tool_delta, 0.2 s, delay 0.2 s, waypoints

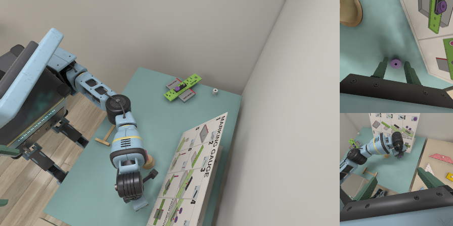R -385 481 139, 63 76 12, 19 0 -98, 110. L -121 844 157, 0 100 0, 46 0 -89, 44. Base. Camera 862, 0 84 55, 100 0 0

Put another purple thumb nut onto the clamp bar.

R500500500 L500500500500500500460 B500500500
